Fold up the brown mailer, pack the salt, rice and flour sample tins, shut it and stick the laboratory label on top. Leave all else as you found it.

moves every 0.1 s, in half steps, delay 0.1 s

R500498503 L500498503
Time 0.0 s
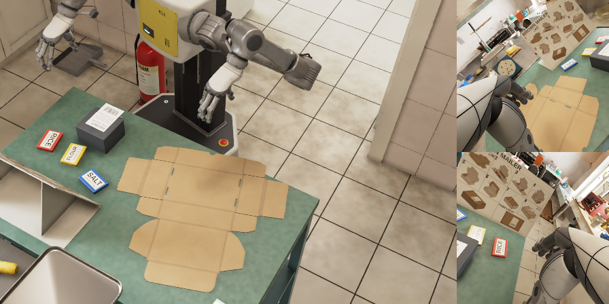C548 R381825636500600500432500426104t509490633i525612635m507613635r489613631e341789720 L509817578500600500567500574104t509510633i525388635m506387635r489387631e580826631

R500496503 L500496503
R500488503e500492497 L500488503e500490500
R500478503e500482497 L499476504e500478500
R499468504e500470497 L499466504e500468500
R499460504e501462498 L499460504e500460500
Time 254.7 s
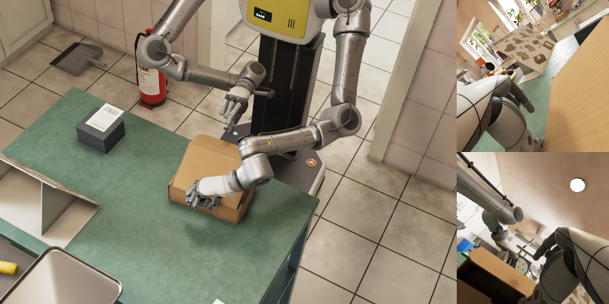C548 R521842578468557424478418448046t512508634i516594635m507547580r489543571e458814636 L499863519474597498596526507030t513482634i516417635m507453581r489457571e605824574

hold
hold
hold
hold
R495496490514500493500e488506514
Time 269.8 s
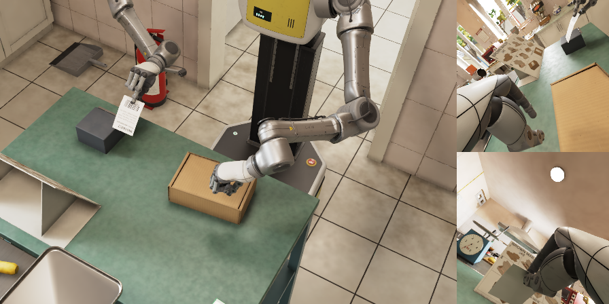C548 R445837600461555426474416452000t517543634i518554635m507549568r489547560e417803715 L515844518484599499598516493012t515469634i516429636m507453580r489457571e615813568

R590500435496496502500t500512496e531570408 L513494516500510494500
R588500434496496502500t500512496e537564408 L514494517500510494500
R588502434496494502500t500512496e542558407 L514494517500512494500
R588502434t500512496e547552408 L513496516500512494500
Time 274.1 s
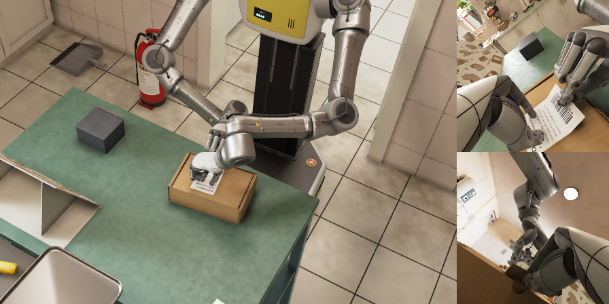C548 R509858555468546417483411457000t517543634i518554635m507549568r489547560e459842659 L502859539500600500593500463012t515469634i516430636m507453580r489457571e600816570

Rt499512496
Rt499512496
Rt499512496 L503504503
Rt499512496 L503510503
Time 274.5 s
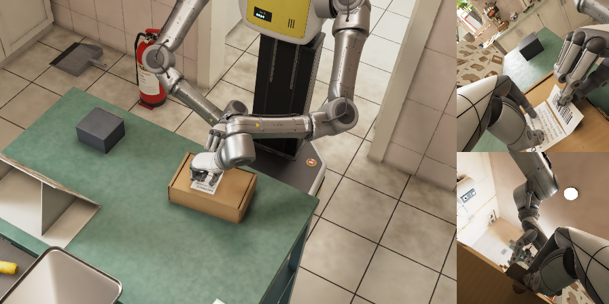C548 R508858555468546417483411457000t517542634i518554635m507549568r489547560e459842659 L502859539500600500593500463012t515470634i516430635m507453581r489457571e600816570

Rt499512496 L504514501i500498500
Rt499512496 L504518501
Rt499512495 L503520503
Rt499513495i502488495
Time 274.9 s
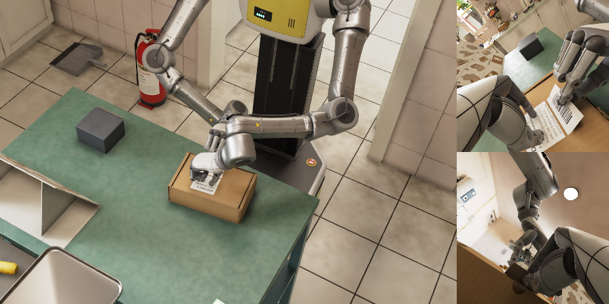C548 R509858555468546417483411457000t517542634i518554635m507549568r489547560e459841659 L502860539500600500593500463012t515469634i517430635m507453581r489457571e600816570

Rt499513495 Lt500496499i500503499m500500498r500500499
Rt499513495 Lt501491498i501508498m500500496r500500497
Rt499512495 L504520501t501486497i502512497
Rt499506498i501494498 Lt501486497m500500496r500500497
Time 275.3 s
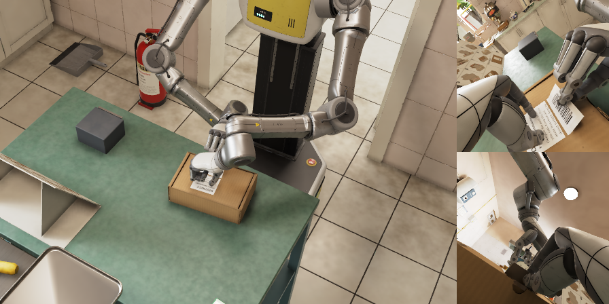C548 R509858555468546417483411457000t517542634i518554635m507549567r489547560e459842659 L502860539500600499593500463011t515469633i517431634m507453579r489457570e600816570

R502496501t500500501i500501500 L500522503t501489498m500500497r500500497
R500494500t500499500 L498522506t499504501i498489503m499500502r500500503
R500494500i500501500 Lt499506502m499499504
Rt500500499i500501500 Lt499506502i498490503
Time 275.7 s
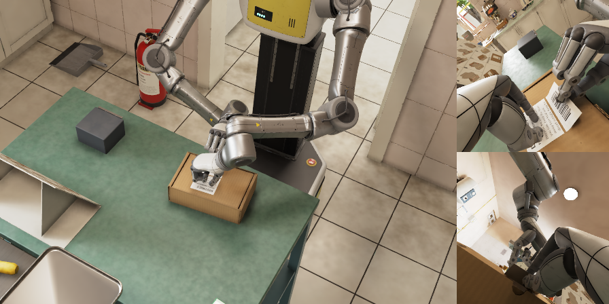C548 R509858555468546417483411457000t517540635i518554635m507549567r489547560e459841658 L503860539501600499593498463003t516466633i518439633m507453575r489457568e600816570

Rt500500499i500502500 Lt499505502i498492502m500500502
Rt499497499i499506500m500500501 Li498492502
R500500500t499493499i498511500m500500502r500498505 Lt499505502i498491503m500501501
Rt499493500m500498508 Li498491503
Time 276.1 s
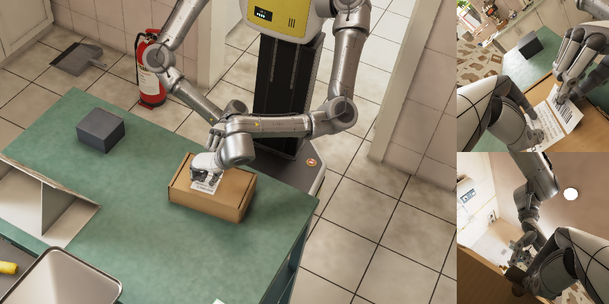C548 R509857555468546417483411457000t516537634i518556635m507549568r489547560e459841658 L502860539501600499593499463009t515468634i517434634m507453579r489457571e599816570

Rt499494500i499507501m500499505r500499506 Li498490502
R499502502t499494501m500499507r500499506 Lt499505501i498488502
R499500502t499494501m499500506r500499505 Li498487502
R497500500503502500500t499493501r500499504
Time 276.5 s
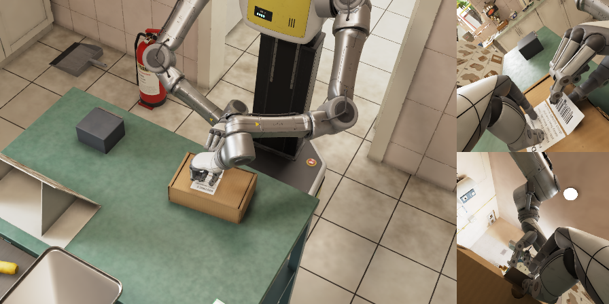C548 R509857555468546417483411457006t516534633i517567636m507547574r489545567e459841658 L502860539501600499593499463009t515469634i517433635m507453580r489457571e599816570

R497498497r500499502 Li498487502
R497494497t499494501m500500501 Lt499506501i498486502
R497494497 Li498486502
R497494500 Li498485502
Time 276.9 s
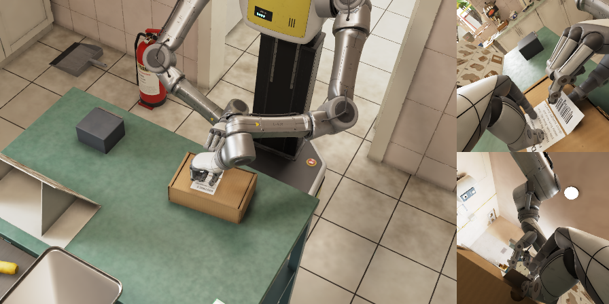C548 R509856555468547418483412456010t515530634i517567636m506547580r489543571e459841658 L502860539500600499593499463009t515468634i517433635m507453580r489457571e599816570

R500496506 Lt499507501
R503498515t500500501 Li498484502
R506496524t500502500
R508494531t501503500 Li498484502
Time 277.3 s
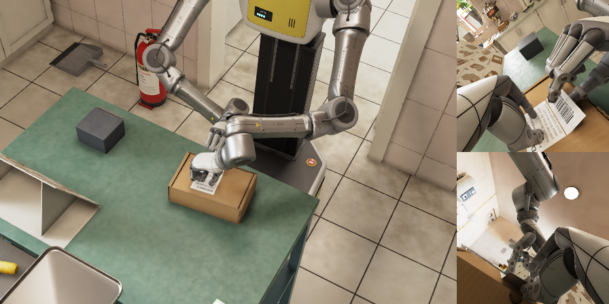C548 R509856555468547418483412456014t515527635i517567636m507547580r489543571e459841658 L502860539500600500593500463010t515469634i517431635m507453580r489457571e600816570

R513490537t501504499 Lt499507501
R519486543e495504512 L504524498i497487501
R522482548t501507498e494504513
R522480548t502508498e495506515 L505522497i496491501
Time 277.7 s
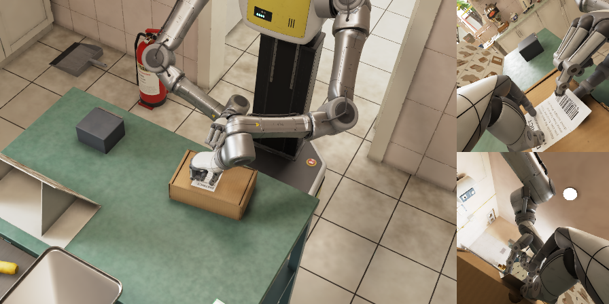C548 R510855560467547418483412457015t514526636i517567636m507547580r489543571e459842661 L502859540500600500593501463016t515471634i517425636m507453580r489457571e600816570

R517484536t502510497 Lt499504501i496495501
Li497498501
Rt501503500 Lt500502501i498500500
Li498501500
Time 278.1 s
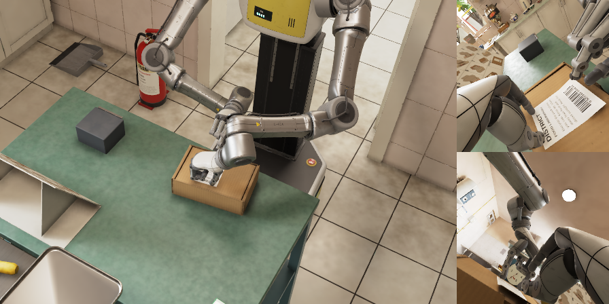C548 R513852567468547418483412457006t516534633i517567636m507547580r489543571e458843663 L502859540499600500593501463019t515472635i515421636m507453580r489457571e600816570

L503526497t500501501i499503500
Li499504500
R500502497 Lt500500501i499505500
R500504494 Lt500499500i500507499
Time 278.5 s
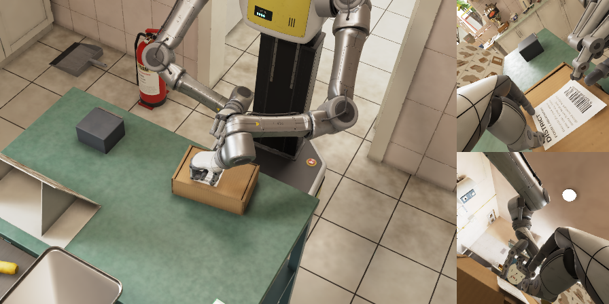C548 R513852567468547418483412456006t516534634i517567636m507547580r489543571e458843663 L502859540499600500593500463019t515473635i515422636m507454580r489457571e599816570

Lt500498500i500508499
Li500509499
R498500499 L507528495t501496499i501510498
Li501511498
R495496506t500498500i500502500 L507516495t501495499i501512498
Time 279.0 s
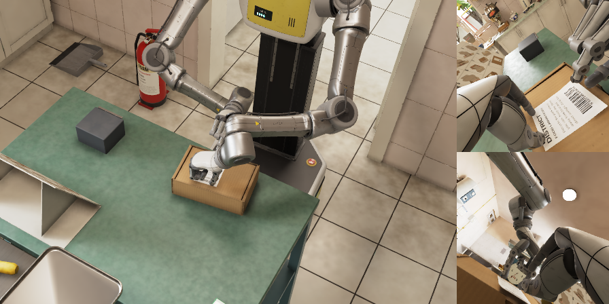C548 R513853566468547418483412456006t516534634i517567636m507547580r489543571e458843662 L502859540500600500593500463019t515473635i515423637m507454580r489457571e599816570

R486484520500498500500t499494500i499506500 L507496498t501495499i501511498
R475472539t499491500i500509500 L510484513t501495499i501511498
R466460558500498500500t498489500i499511500e449480535 L516482543i500505499
R466454568499496502500t498489500i500512500e445474540 L518494555t500501500i499496501
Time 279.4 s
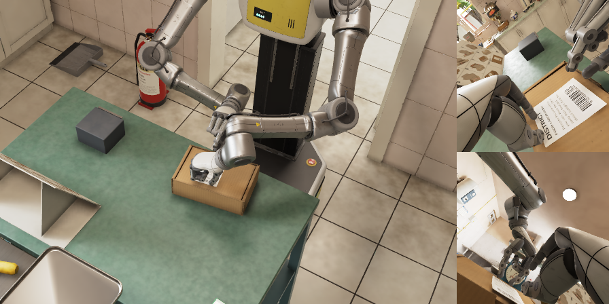C548 R510850569468547418483412456014t515529634i516572636m507547580r489543571e454843665 L503859540500600500593500464008t515468634i517435634m507453580r489457571e601816570

R467454566t498489500i499511500e446472541 L514516539i499494501
R468462556500498500500t498489500i500511500e455476540 L505524512
R469470545i500508500e463480534 L500518500i500497500
R478478531t499495499 L501502498
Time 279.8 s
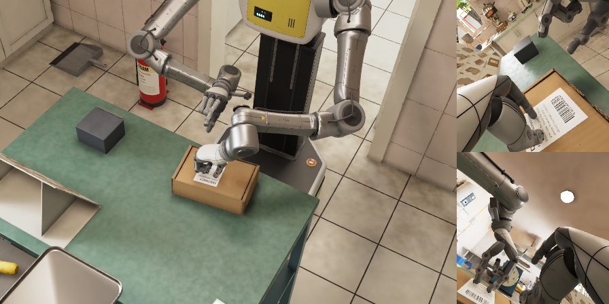C548 R503841582470547417484412455035t513516635i516586636m507547580r489543571e444837674 L505860547500600499593500463010t515469634i517432635m507453580r489457571e606819571

R490488515 L501488498i499496501
L505480512
L516482543
L521500555i499500500
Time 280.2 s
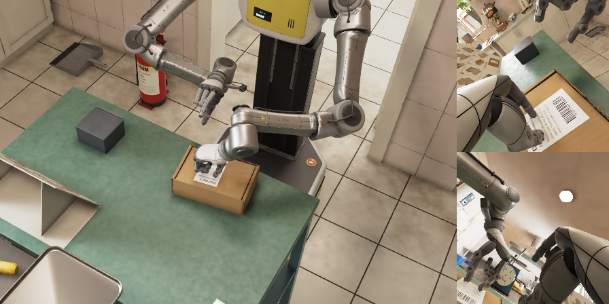C548 R500839586470548417484412455042t512511634i516591636m507547580r489543571e440836677 L505858548501600500593499463012t515469634i516429635m507453580r489457571e606819571

L514520536i500501500
L504526511
L499518502
L501502498i500499500
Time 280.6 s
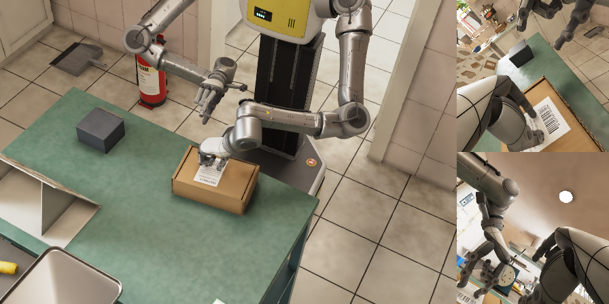C548 R500838586470547417484412455042t512511634i516591636m507547580r489543571e440836677 L508860555500600500593500463011t515469634i516430635m507453580r489457571e611823573

L503486500i500498500
L508478512i500498500
L515482541
L518500552
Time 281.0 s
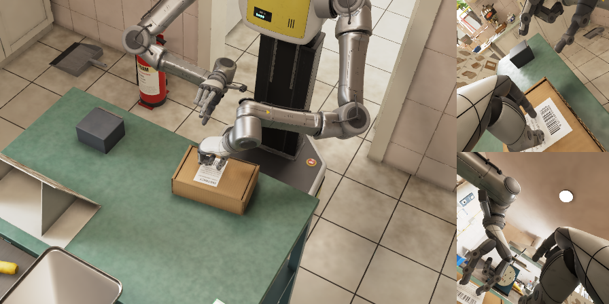C548 R500839586470548417484412455042t512511634i516591636m507547580r489543571e440836677 L508858555500600500593500463012t515470634i517430635m507453580r489457571e611822572

L513522534
L504528511
L502520501
L503500500
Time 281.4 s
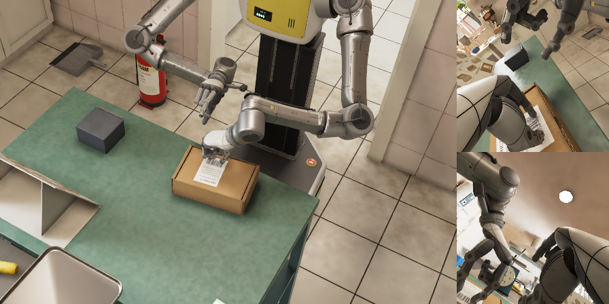C548 R500838586470547417484412455042t512511634i516591636m507547580r489543571e440836677 L510860562500600500593500463012t515470634i517430635m507453580r489457571e615825574

L503484500
L508458499i499500501
L524432502
L544422506
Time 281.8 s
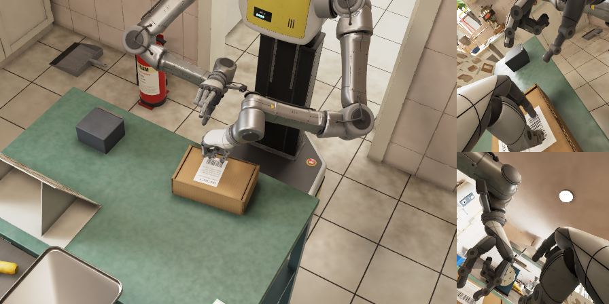C548 R500839586470548417484412455042t512511634i516591636m507547580r489543571e440836677 L511857562501600500593499463012t515469634i517429635m507453580r489457571e615824573

L567426508
L579436507i500500499
L579446507
L570454507
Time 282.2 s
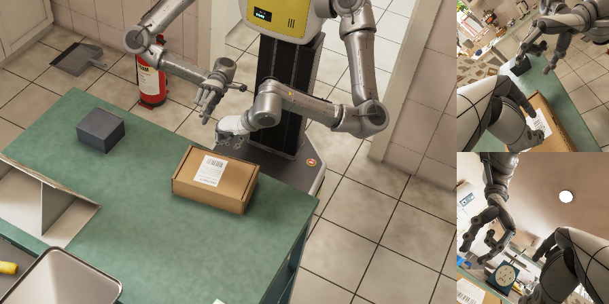C548 R500838586470547417484412455042t512511634i516591636m507547580r489543571e440836677 L522842563500600499593500464012t515469634i516429636m507453580r489457571e626818570

L559462505
L541472504
L521486503
hold
